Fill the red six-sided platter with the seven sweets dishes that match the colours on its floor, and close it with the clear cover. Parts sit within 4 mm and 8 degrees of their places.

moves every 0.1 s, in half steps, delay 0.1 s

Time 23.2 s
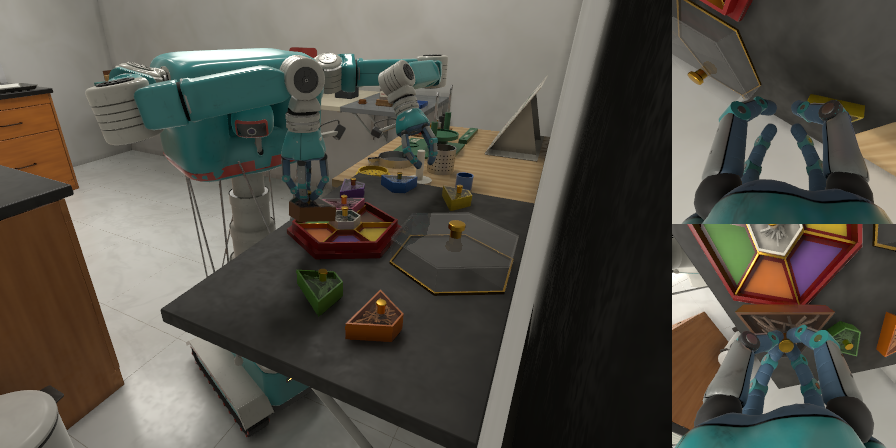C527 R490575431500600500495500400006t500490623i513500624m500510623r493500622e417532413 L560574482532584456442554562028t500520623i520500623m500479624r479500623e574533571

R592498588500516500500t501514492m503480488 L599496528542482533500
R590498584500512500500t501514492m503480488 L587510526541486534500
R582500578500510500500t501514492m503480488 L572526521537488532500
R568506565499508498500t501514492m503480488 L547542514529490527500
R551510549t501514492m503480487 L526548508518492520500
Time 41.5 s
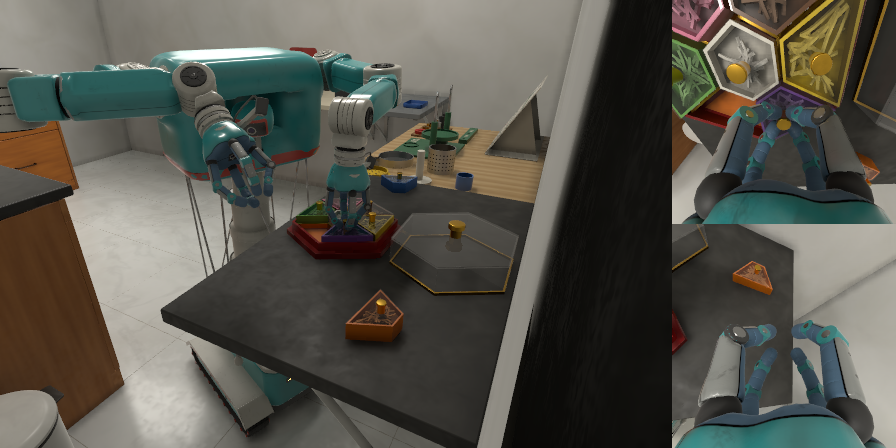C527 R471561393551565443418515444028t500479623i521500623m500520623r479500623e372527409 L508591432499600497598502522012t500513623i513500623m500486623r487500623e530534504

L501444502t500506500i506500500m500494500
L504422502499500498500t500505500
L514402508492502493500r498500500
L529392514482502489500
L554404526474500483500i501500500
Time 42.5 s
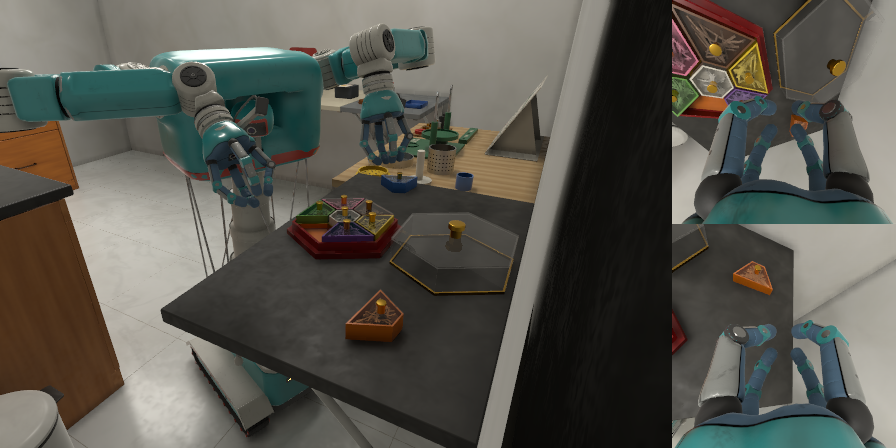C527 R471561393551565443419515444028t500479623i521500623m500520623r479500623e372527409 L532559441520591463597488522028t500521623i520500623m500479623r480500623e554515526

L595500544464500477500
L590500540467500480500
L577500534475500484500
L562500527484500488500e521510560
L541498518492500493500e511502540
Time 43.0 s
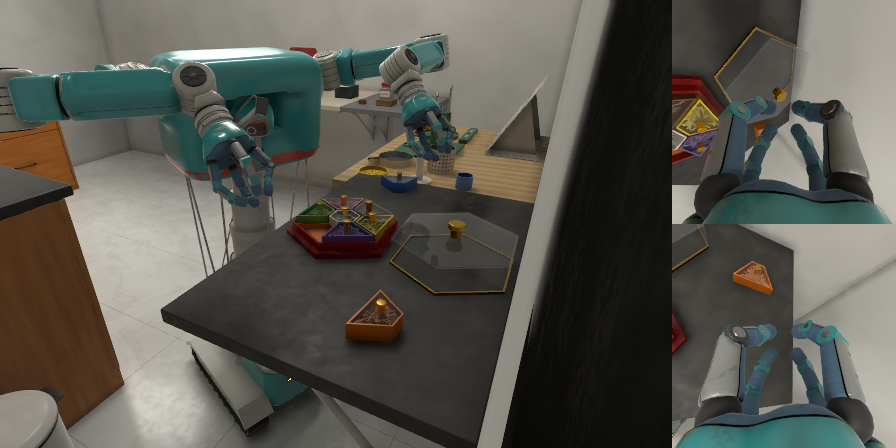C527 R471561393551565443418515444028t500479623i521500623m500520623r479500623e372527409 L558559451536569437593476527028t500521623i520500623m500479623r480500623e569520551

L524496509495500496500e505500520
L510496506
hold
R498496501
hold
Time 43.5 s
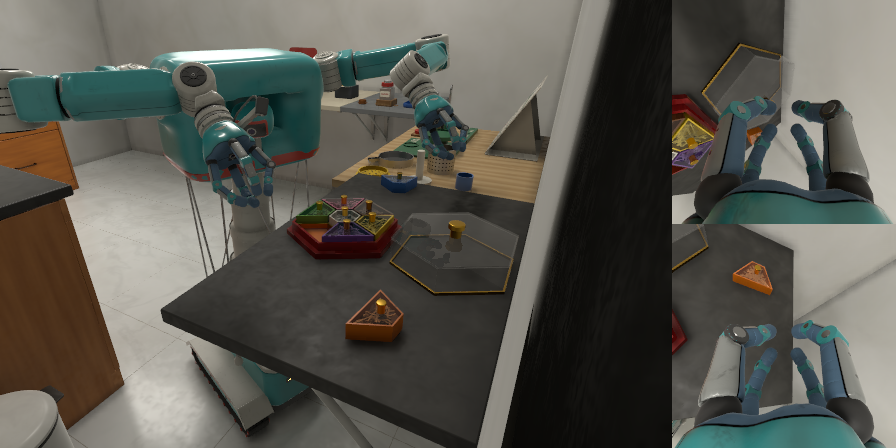C527 R471561393551565443418515444028t500479623i521500623m500520623r479500623e372527409 L564559453538564434592474528028t500521623i520500623m500479623r480500623e570520557

B501500500
B509500500
B524500500
B538500500
B547500500
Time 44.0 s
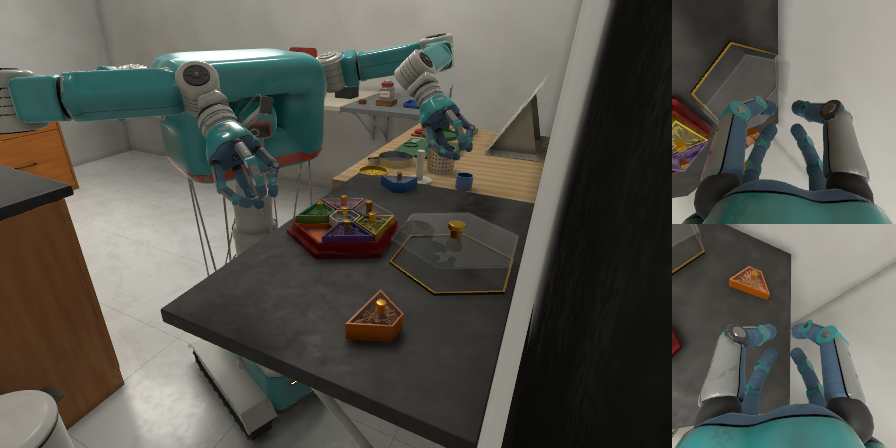C527 R475560388551564443419515444028t500479623i521500623m500520623r479500623e376527405 L568558448538564434592474528028t500521623i520500623m500479623r480500623e574520553

B549500500
B545500501
B535500501
B519500501
hold
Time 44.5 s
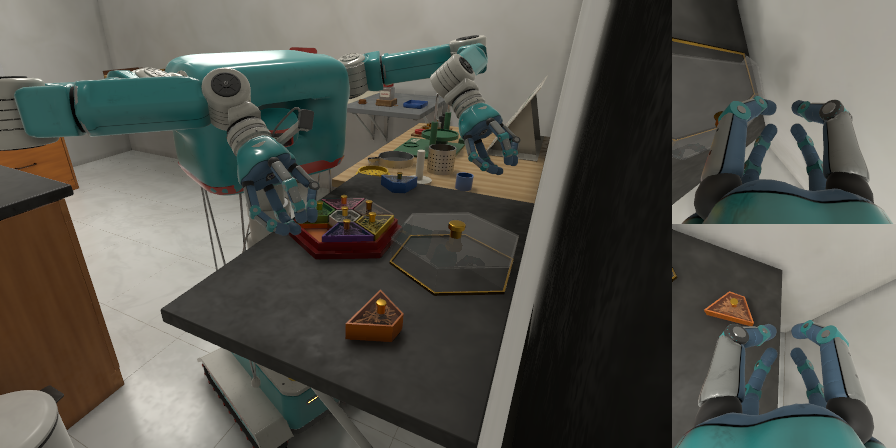C527 R491562370551565443418515444028t500479623i521500623m500520623r479500623e390527388 L584559430538565434592474528028t500521623i520500623m500479623r480500623e588520535

hold
hold
hold
hold
hold
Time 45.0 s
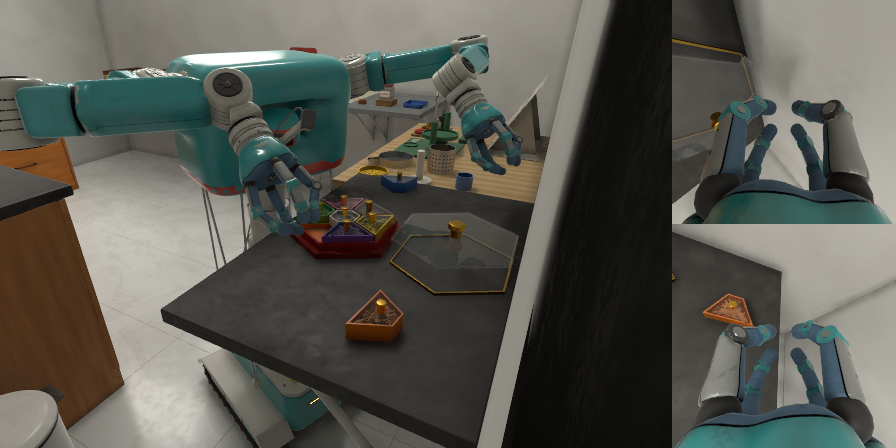C527 R491561370551565443419515444028t500479623i521500623m500520623r479500623e392527386 L584559430538565434592474528028t500521623i520500623m500479623r480500623e589520534

R506502503
R519512501
R537526500502502499500
R553538500504504495500
R567550500508506498500
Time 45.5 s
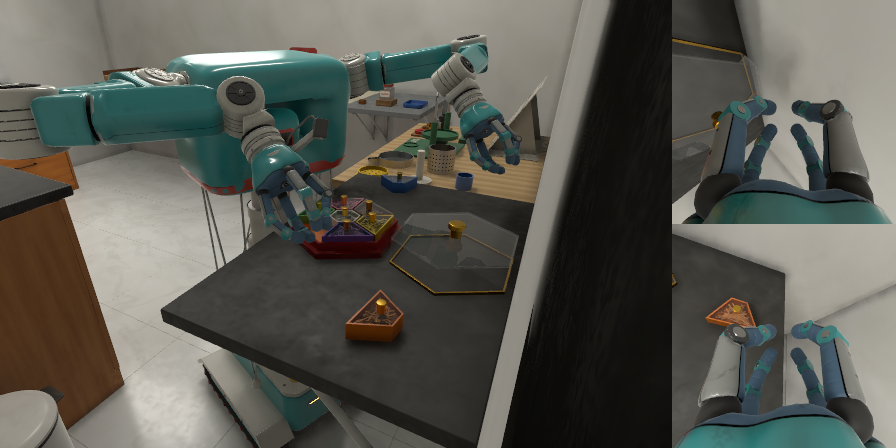C527 R496565370551565443418517445028t500479623i521500623m500520623r479500623e396530385 L583559431538564434592474528028t500521623i520500623m500479623r480500623e589520534

R574556501515508503500
R563544501531508517500
R544530500544506532500
R532518500551502540500
R531518501552502542500
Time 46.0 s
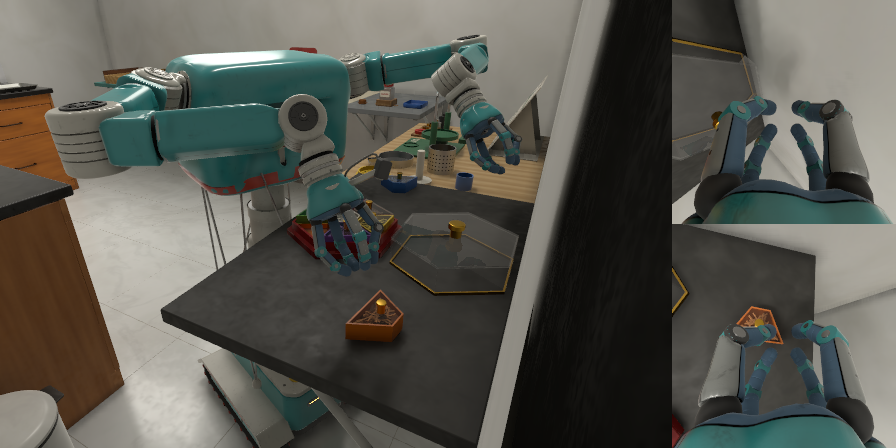C527 R512578370535585460412515455028t500479623i520500623m500520623r479500623e418536385 L583559431538564434592474528028t500521623i520500623m500479623r480500623e589520534

R528520500547502537500
R523522500541502534500
R518522499532502528500
R513522499526502522500
R506522499514502513500
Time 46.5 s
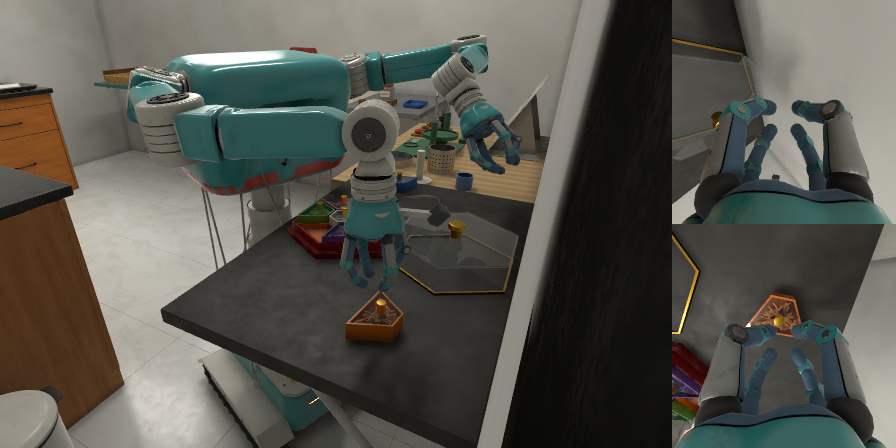C527 R518585371504600496408502460028t500479623i520500623m500520623r479500623e444535393 L583559431538564434592474528028t500521623i520500623m500479623r480500623e589520534

R503518498
R499510498
R498504501
R500502500500500500500
hold
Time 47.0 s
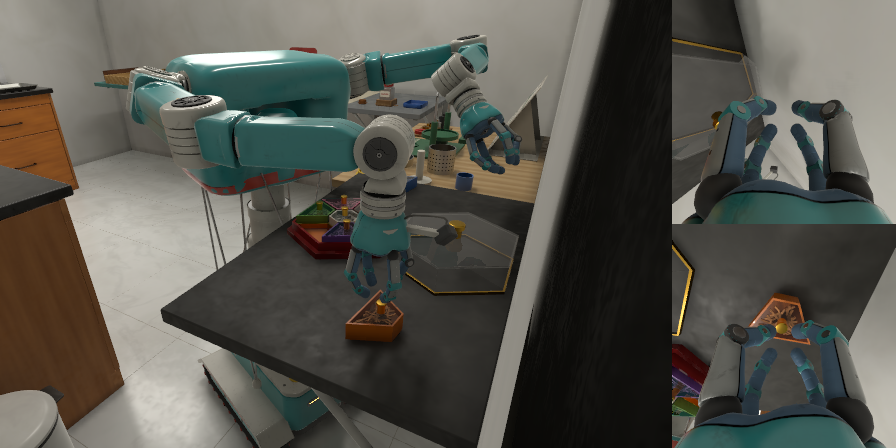C527 R519589370500600500408500461028t500479623i520500623m500520623r479500623e451536397 L583559431538564434592474528028t500521623i520500623m500479623r480500623e589520534

R498498501
hold
hold
hold
hold
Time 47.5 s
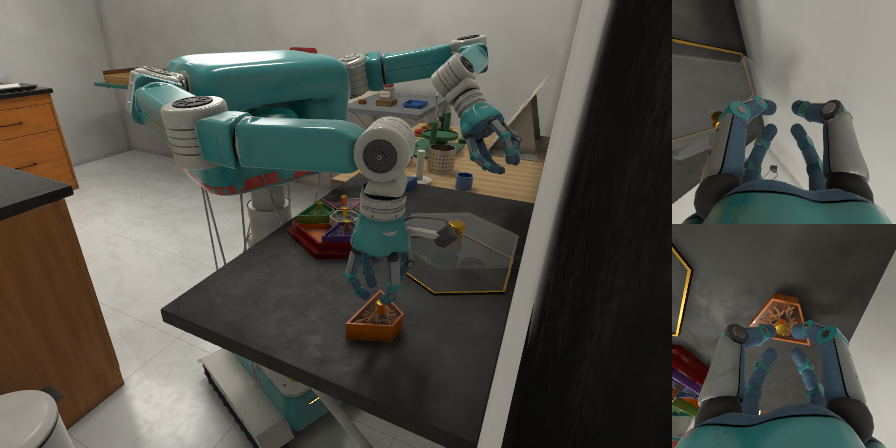C527 R519590370500600500408500461028t500479623i520500623m500520623r479500623e451537397 L583559431538564434592474528028t500521623i520500623m500479623r480500623e589520534

hold
R500502504
R503506505
R503514505
R502520503
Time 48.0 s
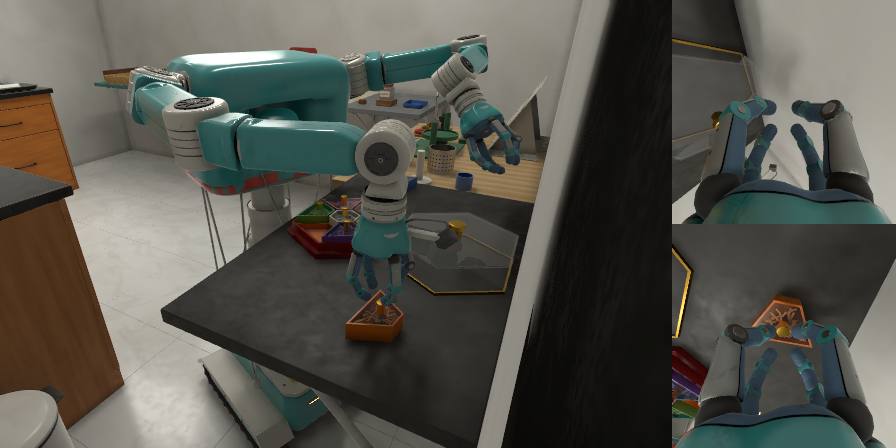C527 R519591371500600500408500461028t500479623i520500623m500520623r479500623e451537398 L583559431538564434592474528028t500521623i520500623m500479623r480500623e589520534

R499522503
R499520503t500504500i495500500m500496500r504500500
R499516503
R498510501t500504500i494500500m500495500r505500500
Rt500504500i494500499m500495500r505500500
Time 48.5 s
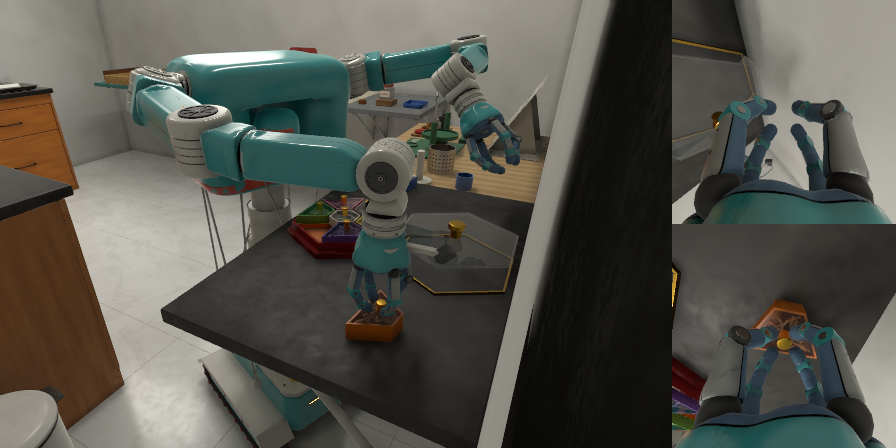C527 R519597371500600500408500461021t500483623i517500624m500518623r482500623e452540398 L583559431538564434592474528028t500521623i520500623m500479623r480500623e589520534

Rt500504500i494500499m500495500r505500500
Rt500504500i494500500m500495500r505500500
Rt500505500i497500500m500495500r505500500
Rt500499500i501500500m500495500r505500500 L498498501t500505500i505500500m500495500r495500500
R501486502m500495500r501500500 L495500499502500496500t500509500i509500500m500491500r491500500
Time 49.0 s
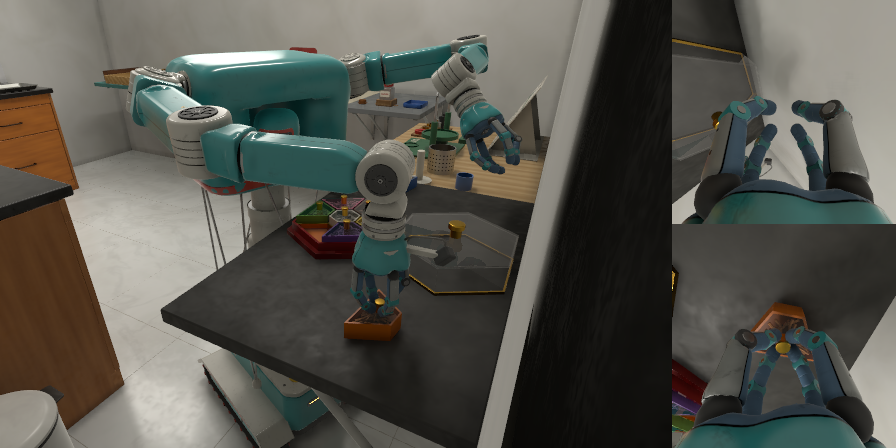C527 R519597371500600500408500461011t500487624i512500624m500511624r488500624e452541398 L583559431538564434592474528028t500521623i520500623m500479623r479500623e589520534

R499472503t500505498i493500497m500495497r505500497 L487502494508502493500
R499448505500498500500t500511496i485500493m500489493r512500493 L478506490517504486500
R494426510500492500500t500512494i483500491m500487491r515500491 L470510485525504479500
R487416533500480500500t500512494i483500491m500485491r516500491 L465514479534508476500
R477418560500466500500t500513493i482500490m500484490r518500490 L461516476546512476500
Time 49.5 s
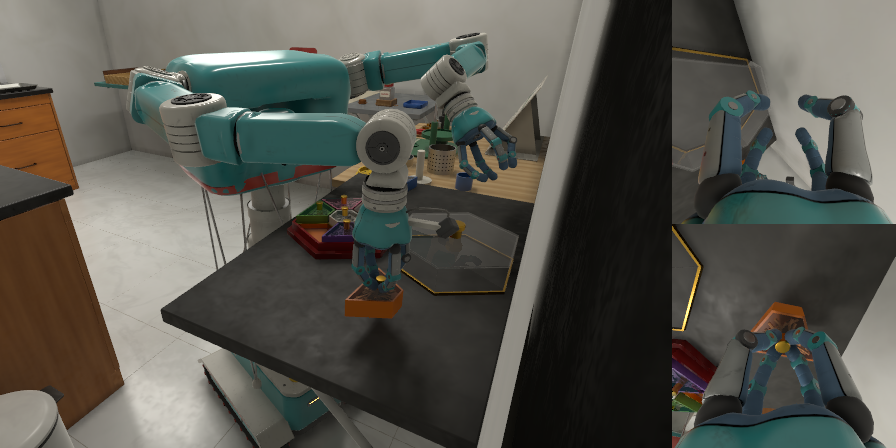C527 R519585373500600500410500457008t500487623i511500623m500509622r490500623e451536397 L579561428545569443589459521045t500530623i529500623m500471623r471500623e587519526

R466442582500456500500t500515492i480500488m500482489r519500489 L462514478552516486500
R461468596500450500500 L465512479556520500500
R460488606500446500500m500483489 L468512481555522512500
R461496608500444500500 L470512480551524521500
R460498606500444500500 L470512480545526530500
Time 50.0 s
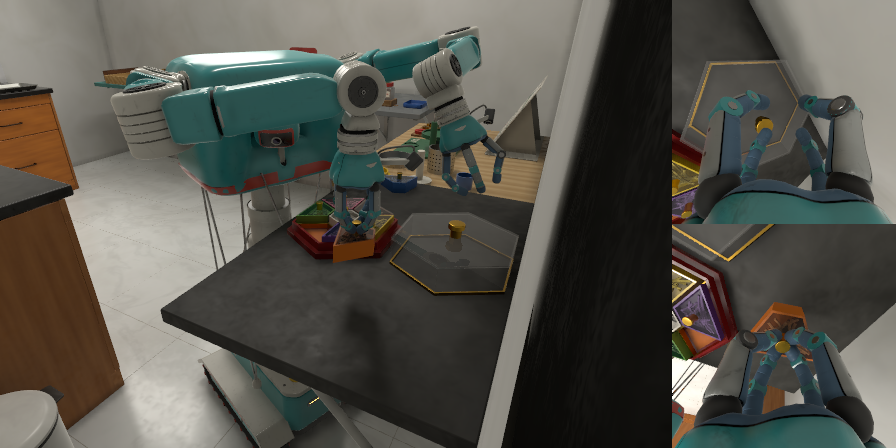C527 R510575397500600499437500422007t500488623i510500623m500509622r490500623e438531391 L569566422539588475588456483045t500530623i529500623m500471623r471500623e575515506

R460498606500444500500 L473514481536526535500
R460498606501446502500 L477518483527524535500
R460498606501448502500 L481522488519520533500
R462500603501454502500 L485522490513516527500
R466502593501464502500 L489522493508510518500
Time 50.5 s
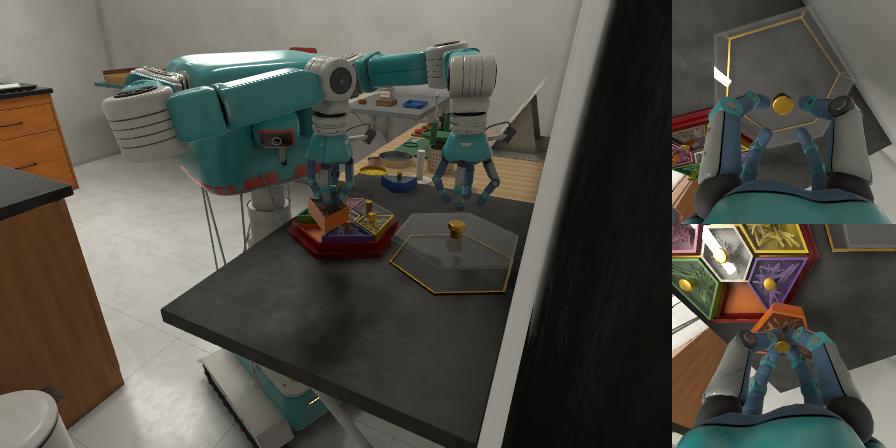C527 R499575426500600499483499401007t500488623i510500623m500509622r490500623e436532390 L562573418506600497589493455045t500530623i529500623m500471623r471500623e566522493

R472506576500476500500 L493518495503506510500
R478510559500486500500t500515491i479501487r518501489 L496514498
R486512536 L498508501
R492512518 L499504503
R496510509i479501487m499484490r518501489 L501502502
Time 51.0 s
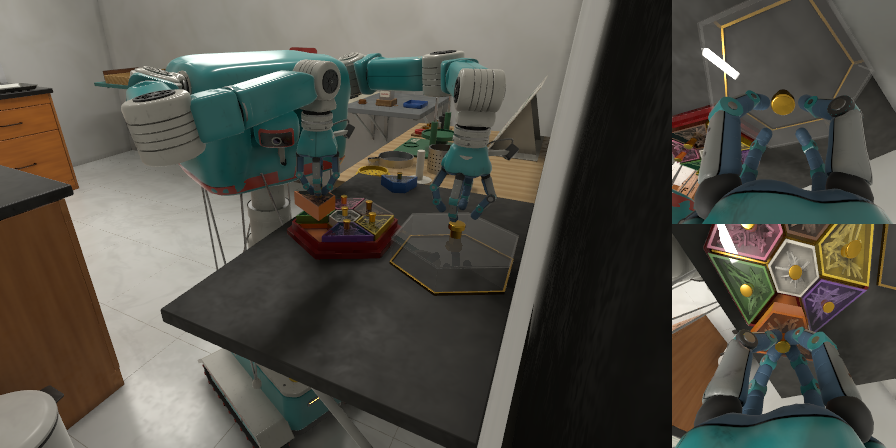C527 R493578441500600499500499400007t500488623i510500623m500509622r490500623e441534392 L560577417500600500587500451045t500530623i529500623m500471623r471500623e563526490

R499506503
R500502500 L498498501
hold
hold
hold
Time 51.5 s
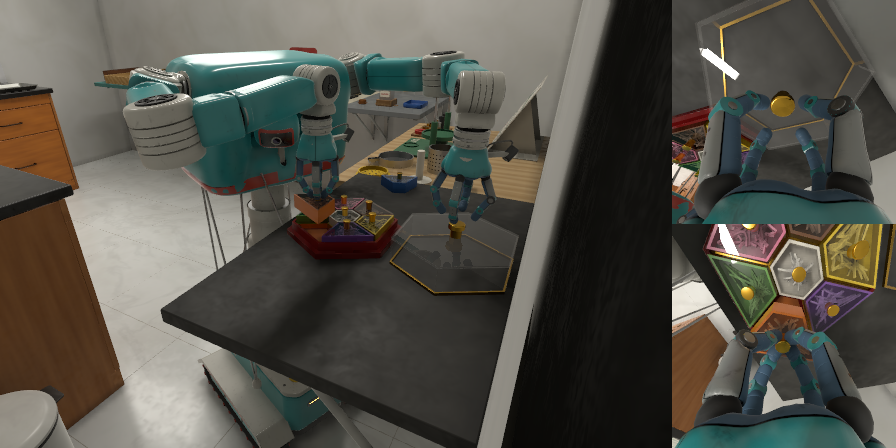C527 R493580442500600500499500400007t500488623i510500623m500509622r490500623e441535392 L560578417500600500587500451045t500530623i529500623m500471623r471500623e563526490

hold
Ri479501487m499484490r518501489
R500498500i479501487m499484491r518501489 L498496501
Ri479501487m499484491r518501489
Ri479501487m499484491r518502489
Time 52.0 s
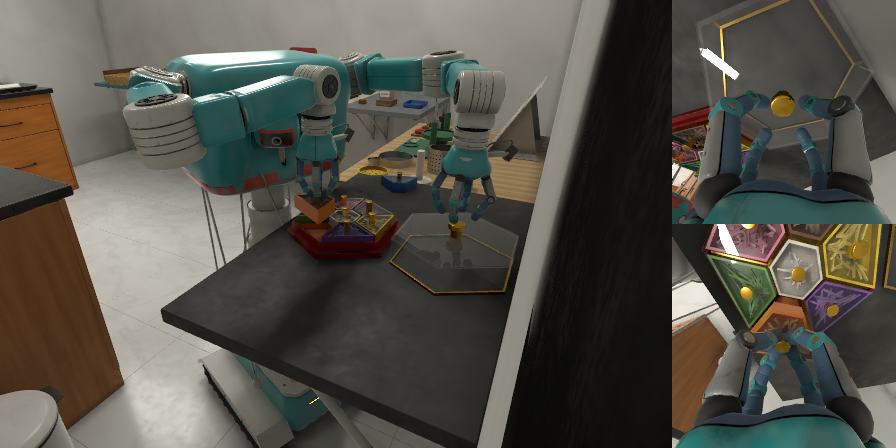C527 R493580442500600500499500400007t500488623i510500623m500509623r490500623e441535392 L560578417500600500587500451045t500530623i529500623m500471623r471500623e563526490

Ri479502486m499484490r518502489
Ri479502486m499484490r518502489
Ri479502486m498484490r518502489
R500506500502500499500i479502486m498484490r518502489 L502502503
R501514497i479502486m498485490r518502489 L503508505
